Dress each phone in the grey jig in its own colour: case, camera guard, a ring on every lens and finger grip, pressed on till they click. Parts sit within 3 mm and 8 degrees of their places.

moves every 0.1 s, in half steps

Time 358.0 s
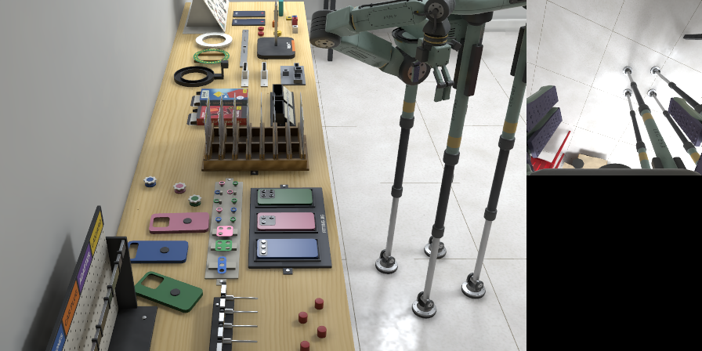C534 R611712673500600500462500592120e541684720

hold
R485500510
R462502526
R433504545
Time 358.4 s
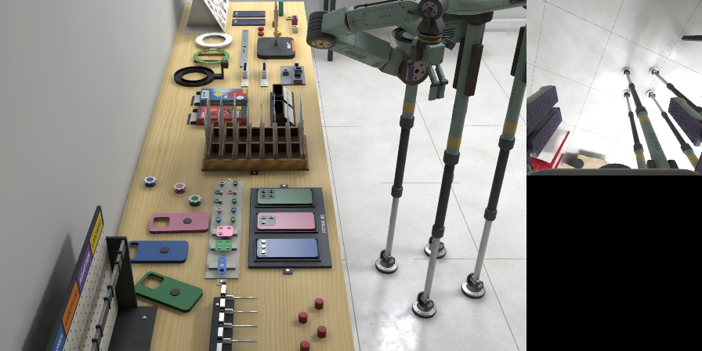C534 R607712675500600500462500592120e539685723

R409506560e453534598
R391506564e464514642
R377506563e479504661
R373504567e498500672
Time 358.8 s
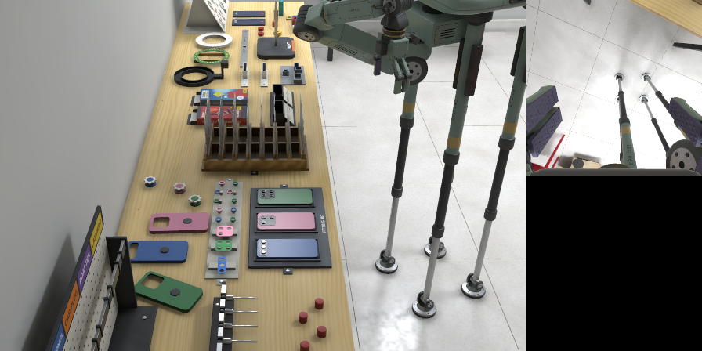C534 R582713690501600500462501592120e532690750

R380506572e514502661
R387506582e534498664
R393506590e553492657
R391506591e564494643
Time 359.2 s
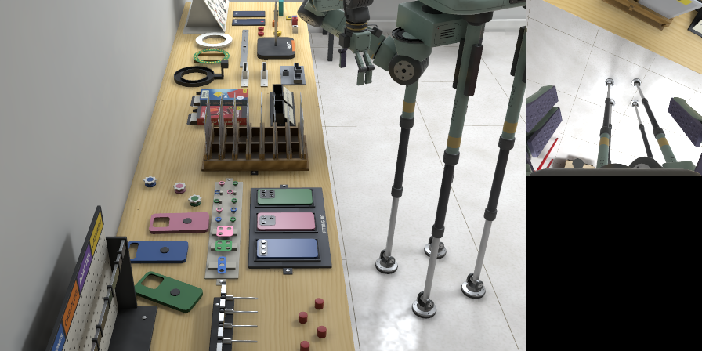C534 R562714705501600500462501592120e538691784

R388506584e562498614
R382506580e560498591
R381506579e552498572
R381506579e550490555
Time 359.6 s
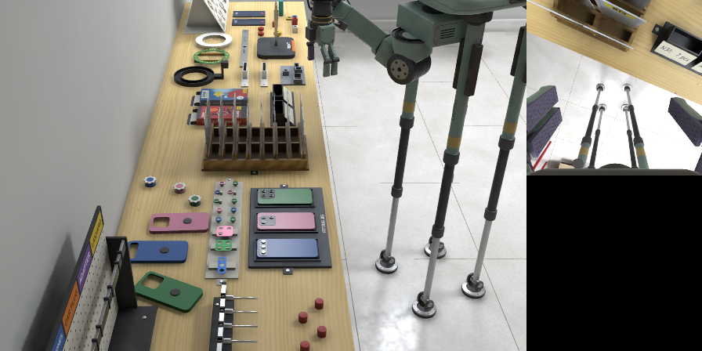C534 R538716722501600500462501592120e550691804

R382506578e536498540
R400506564e518506522
R421506552e518492513
R450504530e519480506
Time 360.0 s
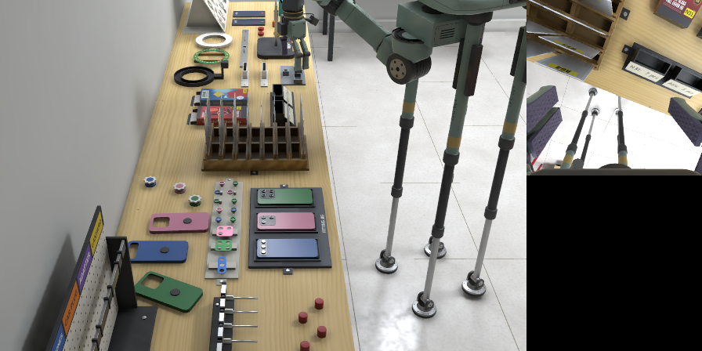C534 R518717737501600500462501592120e556691811

R477500512
hold
R499500498
hold
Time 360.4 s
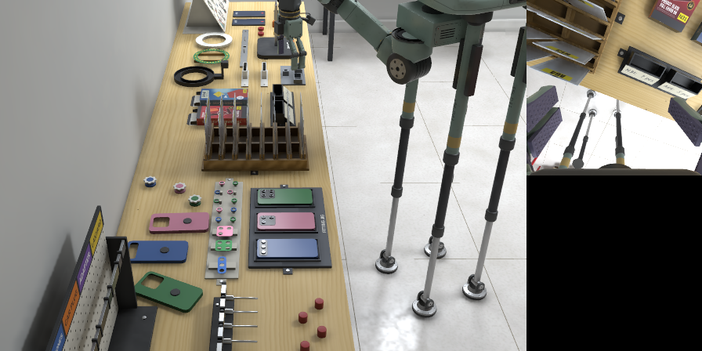C534 R515717738500600500462500592120e557689811

hold
hold
B501501500
B501504499
B502507498
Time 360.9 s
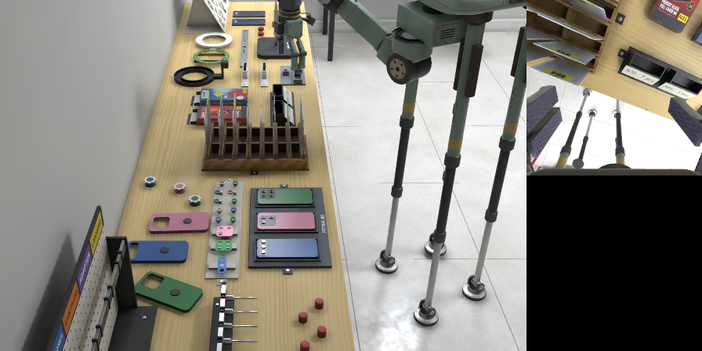C534 R515717738500600500462500592120e557689810

B503510497
B504512496
B505515495
B506517494
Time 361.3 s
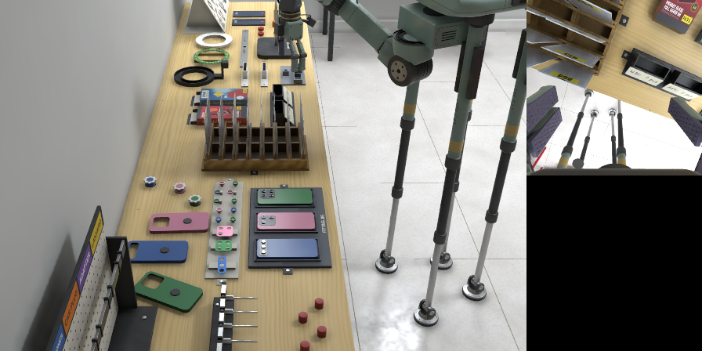C534 R515717735500600500463500593120e558689806

B507519494
B508522493
B508525492
B509527491
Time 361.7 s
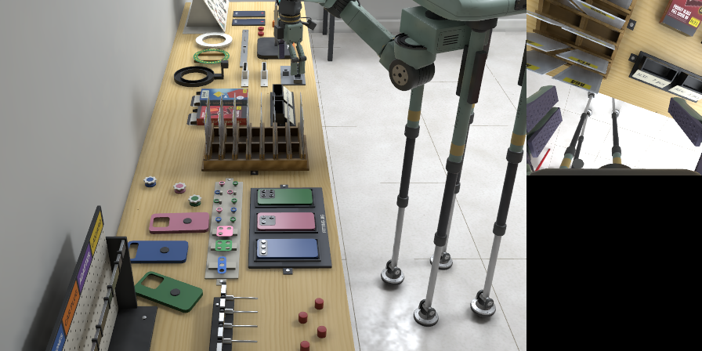C534 R515717728500600500465500594120e559689799

B510529491
B511531490
B511533489
B512535488
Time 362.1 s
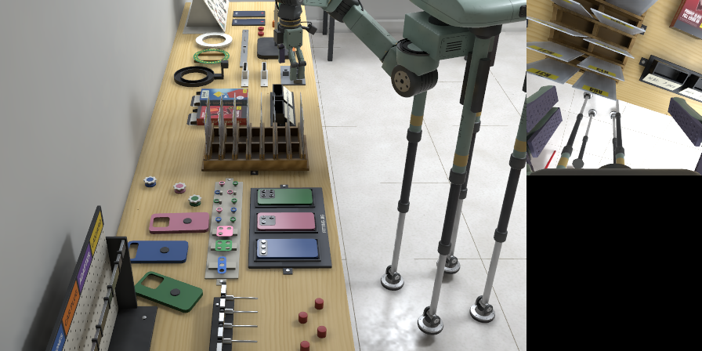C534 R514717719500600500468500595120e561689789

B513537488
B513538488
B514540488
B514541487
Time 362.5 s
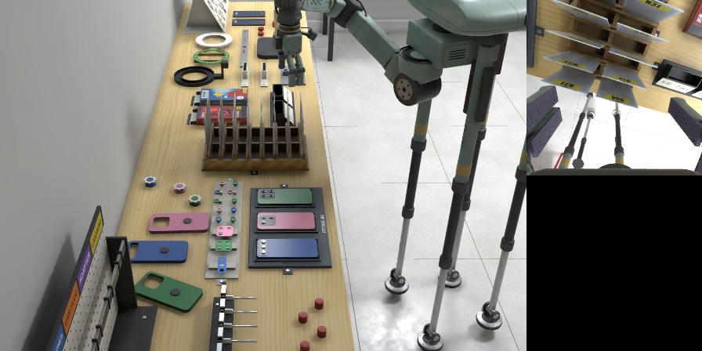C534 R513717708500600500471500596120e562689776

B515542486
B515544485
B516545485
B516546485
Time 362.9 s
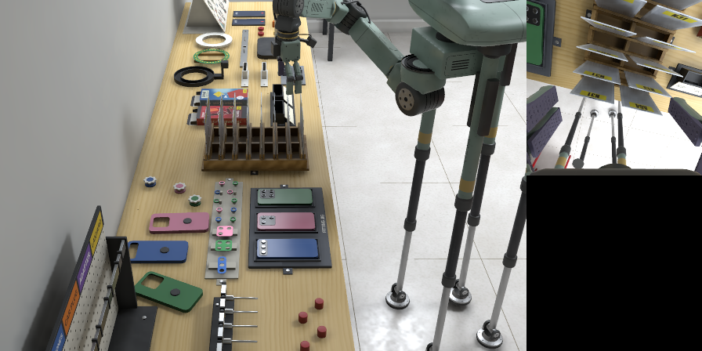C534 R512717695500600500475500597120e564689761

B516547485
B516546485
B516546485
B517548485
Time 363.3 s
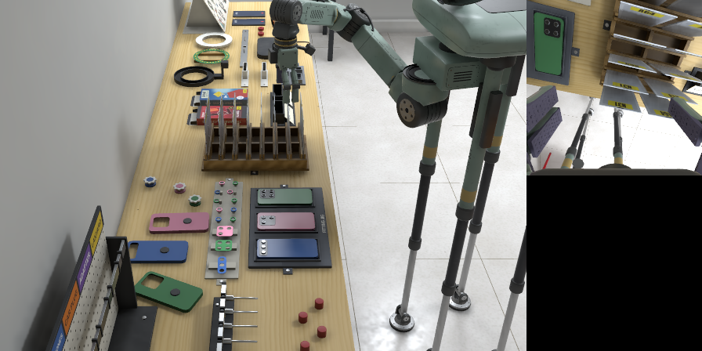C534 R509717681500600500479500598120e564689745

B517548485
B517547485
B516547485
B516547485
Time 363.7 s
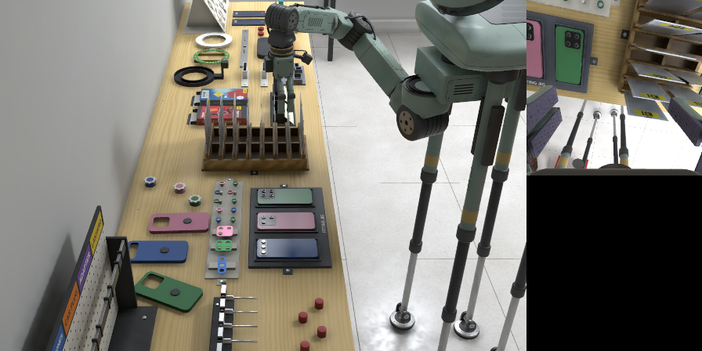C534 R506717667500600500484500599120e564689728

B516546485
B516545485
B515544485
B515544485
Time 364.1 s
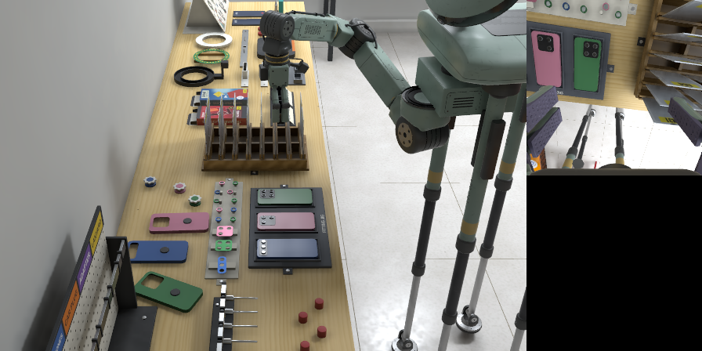C534 R503717654500600500488500599120e563689712

B515544486
B515542487
B514541487
B513539488
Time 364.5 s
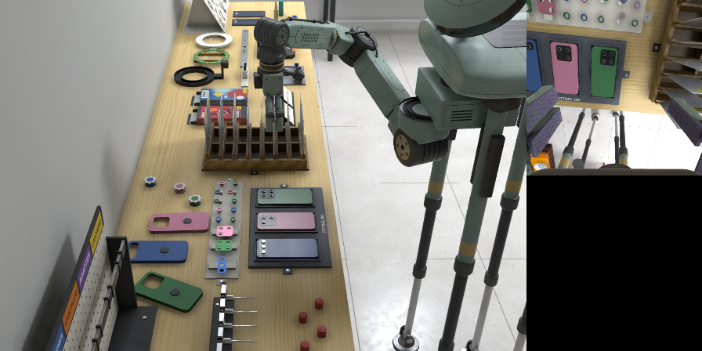C534 R499717641500600500492500600120e562689697

B513537488
B513535489
B512533489
B511532490
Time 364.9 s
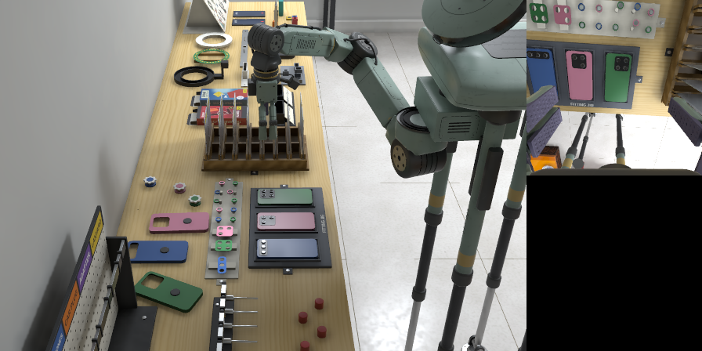C534 R495717631500600500495500600120e560689685

B509529490
B509527491
B509525492
B508522493
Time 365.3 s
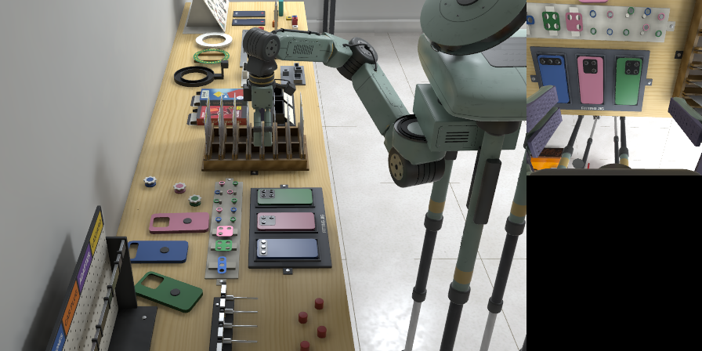C534 R493717623500600500498500600120e558689676

B507520493
B506518494
B505516495
B504513496
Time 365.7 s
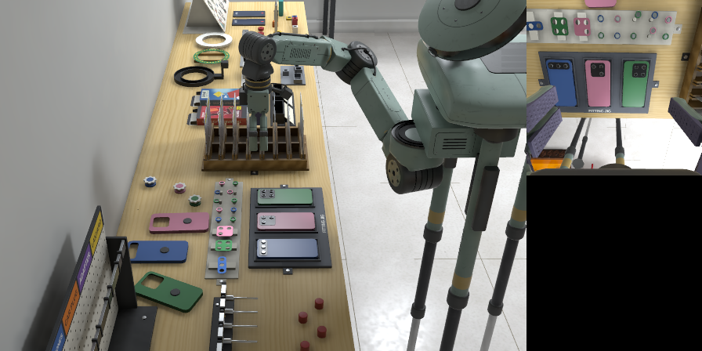C534 R490717618500600500500500600120e557689669

B503510497
B502507498
B502505499
hold
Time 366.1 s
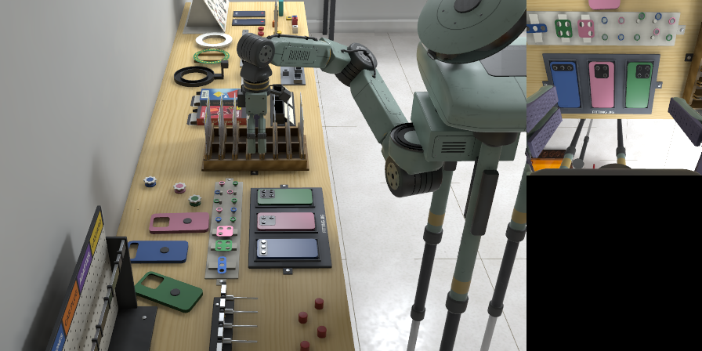C534 R490717616500600500500500600120e557689667

hold
hold
R483516497500500500472
R462536495
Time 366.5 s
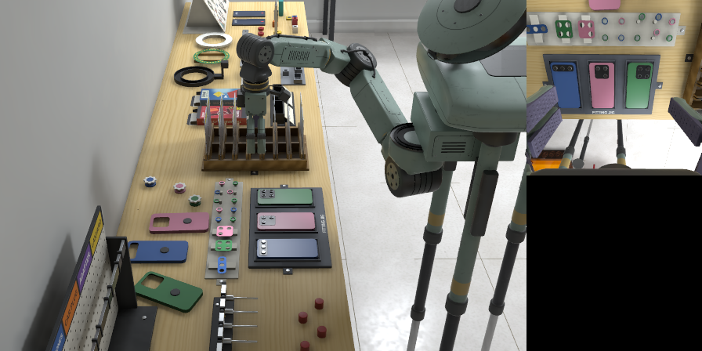C534 R488718616500600500500500600119e556689666

R440556492500498500500
R428566492
R419576490e444530483
R414582490e443532480
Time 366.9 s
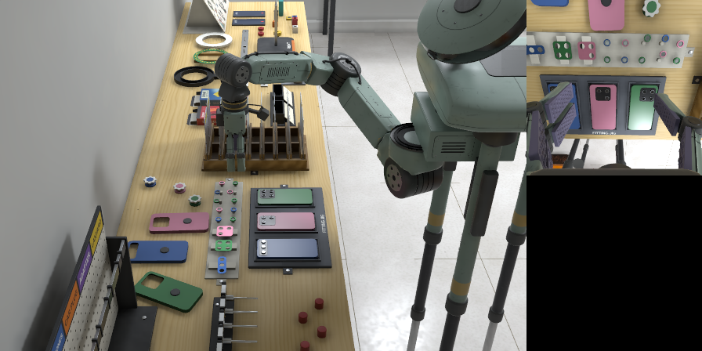C534 R476729614501600500500500600093e545695664

R414580490499498503500e442536478
R411582489e437540474
R411582489501498502500e440542470
R411582489501498502500e439542464
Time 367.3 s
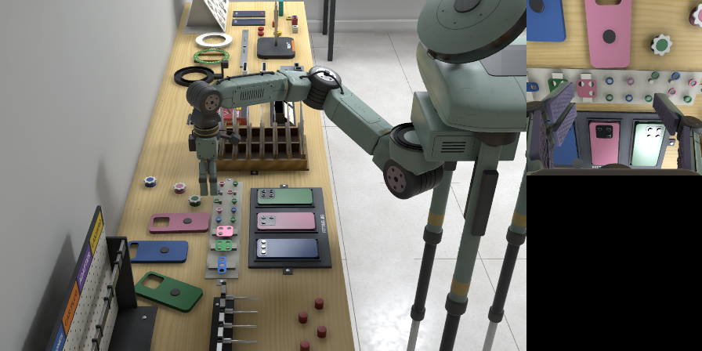C534 R456748612501600500499500600092e532703658

R414580490e445542463
R419576490501498502500e448540459
R431564492
R450546494
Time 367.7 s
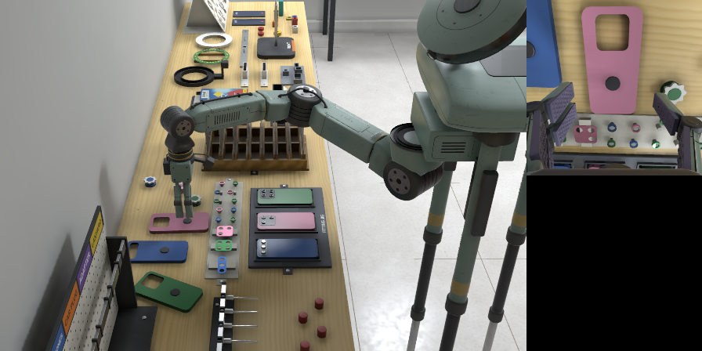C534 R440764610501600500497500600092e520712649

R472524498
hold
R498498501499498503500
R500498500
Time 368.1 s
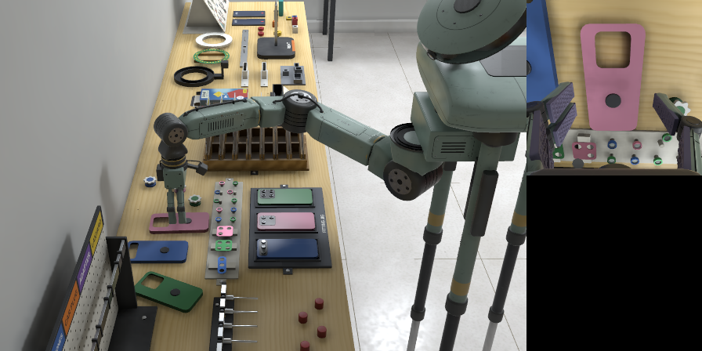C534 R436767610500600500497500600092e518714647

hold
R499504498
R499518498
R498534496
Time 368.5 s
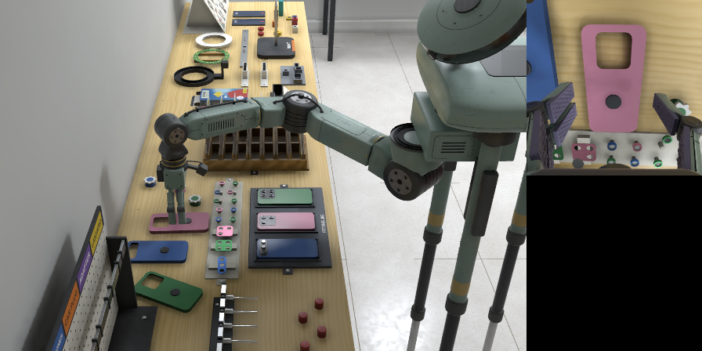C534 R436768610500600500496500600092e518715648

R498538496
R499532498503500501500
R500522500
R500512500500500500500e500500500
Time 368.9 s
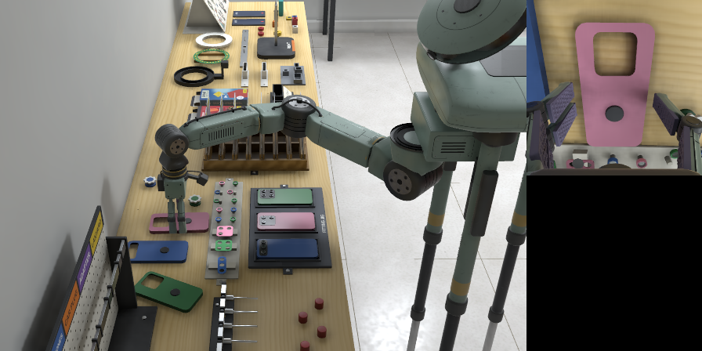C534 R436775609500600501496499600092e517718648

hold
hold
R500500500
hold
R500500500500500500476
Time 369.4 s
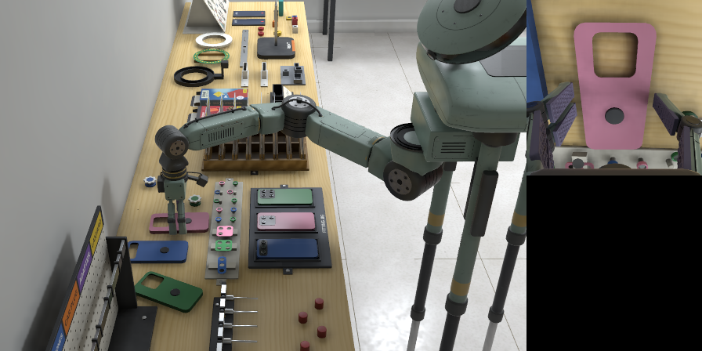C534 R436776609500600500497500600092e517718648

hold
hold
hold
hold
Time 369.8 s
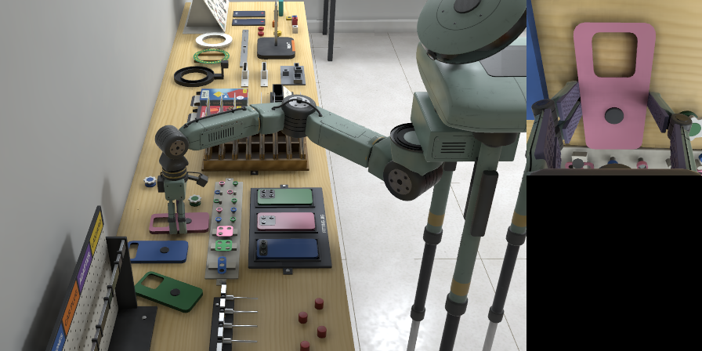C534 R436776609500600500497500600079e517718648

hold
hold
hold
hold
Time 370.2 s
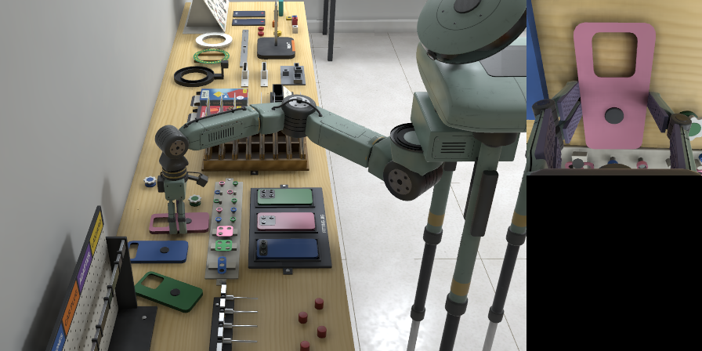C534 R436776609500600500497500600078e517718648

hold
R500496500
R500474500
R507450501
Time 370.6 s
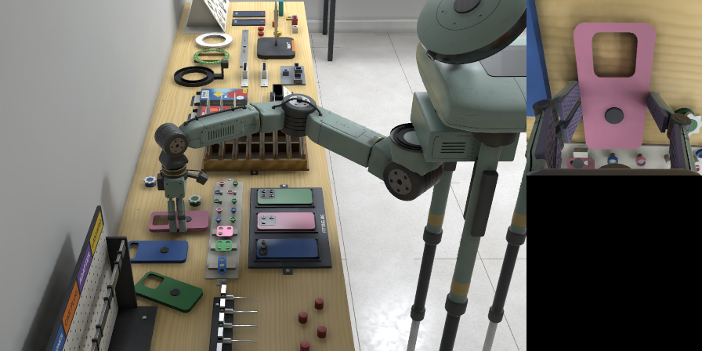C534 R436772609500600500497500600078e517717648

R536448500
R572464500500502500500e545474544
R605476498e567474562
R626482496499502498500e579482567
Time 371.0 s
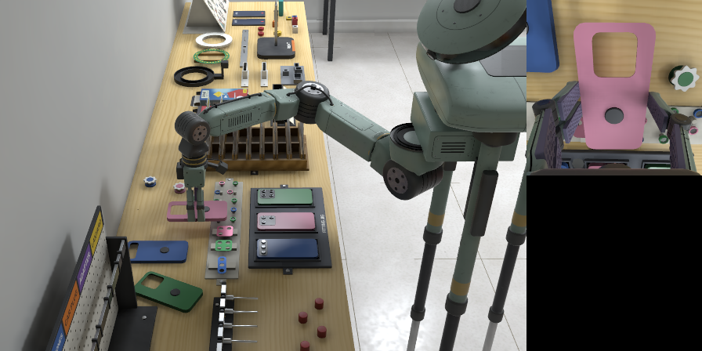C534 R449765609499600501497499600078e526711656

R637488496e585490565
R639492495498502496500e585492558
R641498495e587496552
R640504496500504496500e586498546
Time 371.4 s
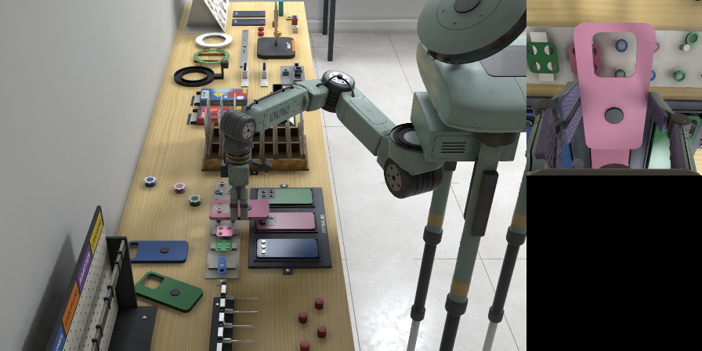C534 R477763608498600500498500600078e545709668

R637510496e589500542
R631512496499502498500e583506532
R608512497499502498500e574506527
R580510498
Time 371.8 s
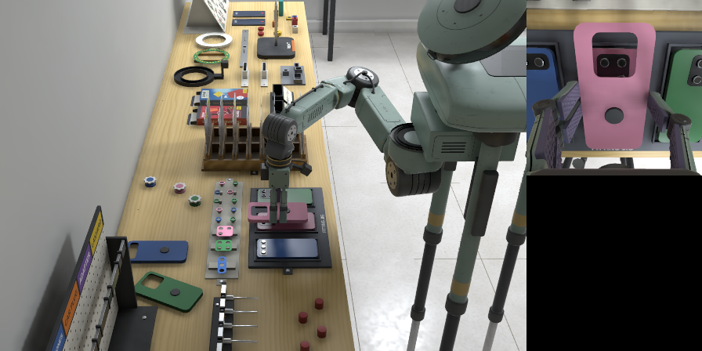C534 R505766607499600501500499600078e562710675

R544506498
hold
R502500499
hold
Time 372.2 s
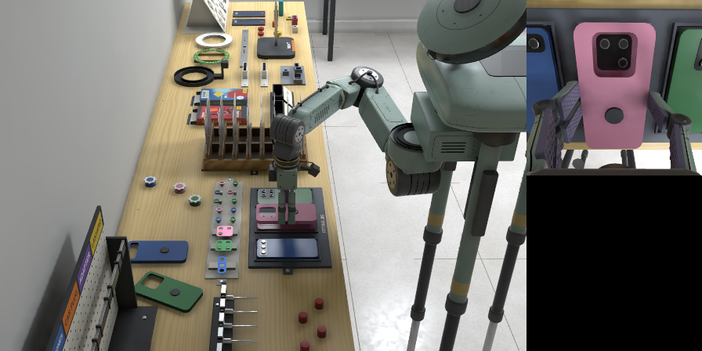C534 R509766607500600500501500600078e566710676

R500502500
R500516500
R499530498
R499534498
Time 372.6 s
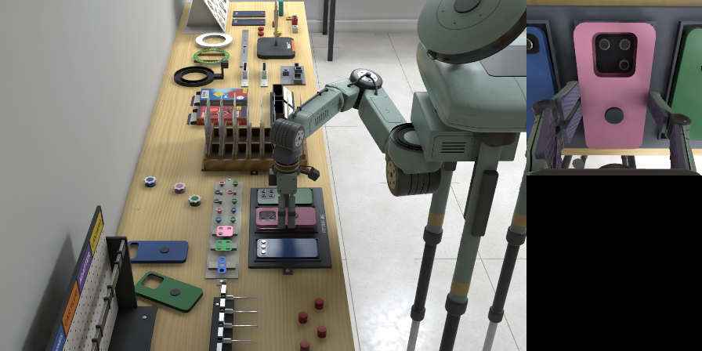C534 R509770606500600500501500600078e565712677

R500528500
R503520501
R500518500
R500524500
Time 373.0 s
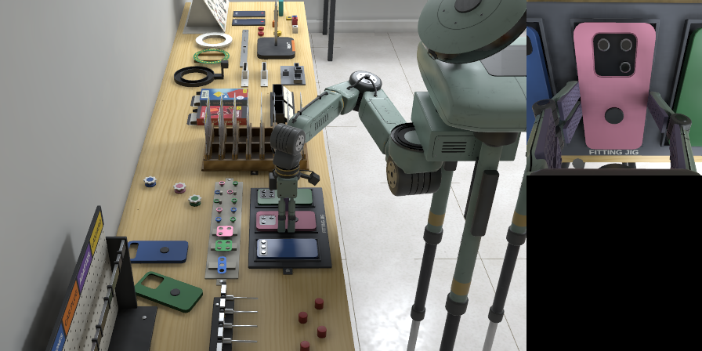C534 R509773607499600500501500600078e565714677

R500530500
R500530500
hold
R500528500501500497500
R500528500
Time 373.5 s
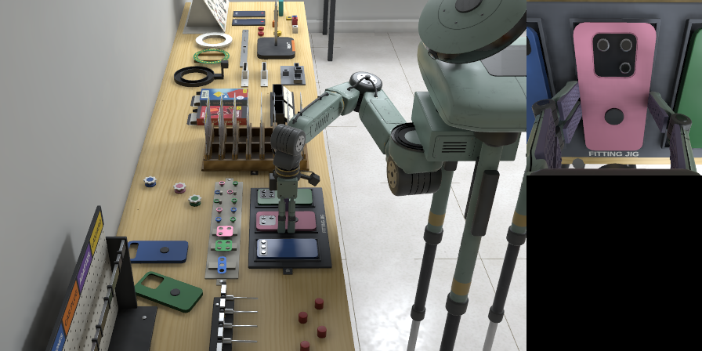C534 R509773607499600500501500600078e565715677

R500526500501500497510
R500516500501500497509e497498499
R502500499e499490498
R501492497
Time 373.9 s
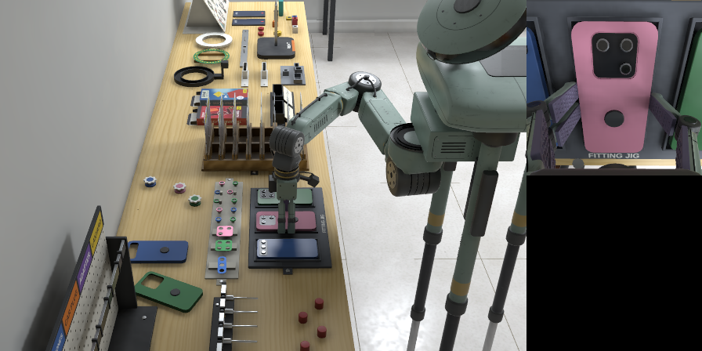C534 R509774606500600500501500600085e565714677

R499492498
R500482500
R495468498
R461464489
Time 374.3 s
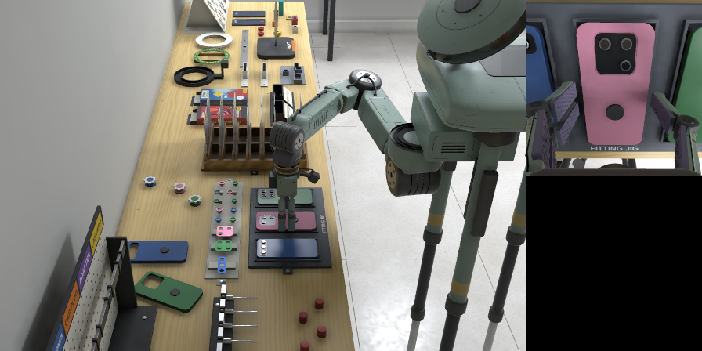C534 R508770606500600500501500600087e565712677

R422468475
R392476463e400478459
R378480459e392482447
R370484456e393488440
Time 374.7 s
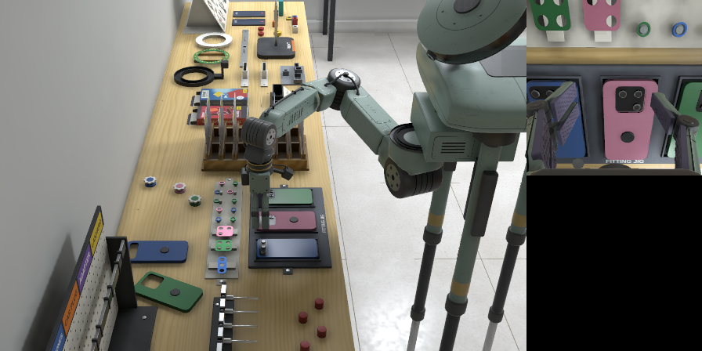C534 R488764600501600500501500600087e546708669

R368490457e399494434
R366498456e402498426
R368502457e409506423
R366508456e411510413
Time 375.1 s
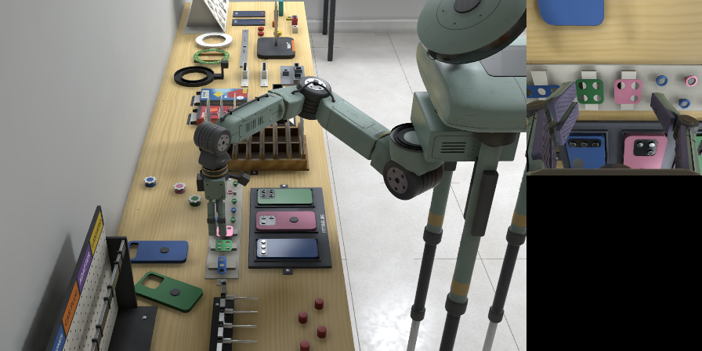C534 R461763591502600500501500600087e524708653

R368512457e421514410
R371514458e425516401
R375514461e430518392
R395514466e446514402
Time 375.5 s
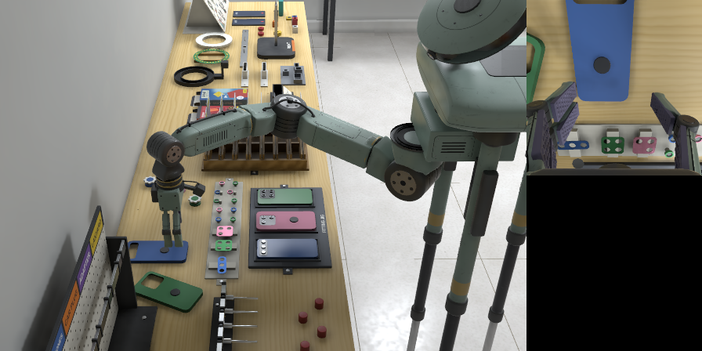C534 R434765582502600500501500600087e508711632

R426512477
R461506489
hold
hold
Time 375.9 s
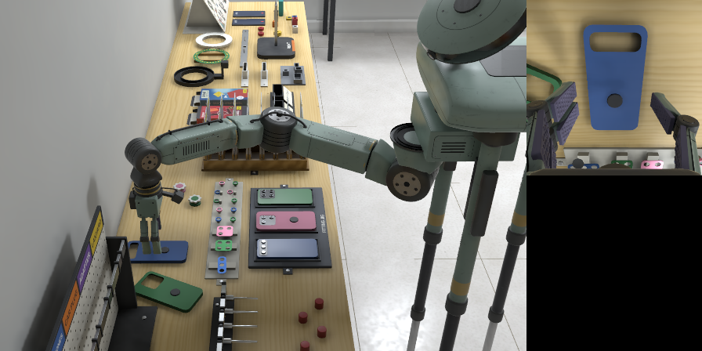C534 R424767579501600500501500600087e502713621

R499500503
R498500501
hold
R500504500500500500505
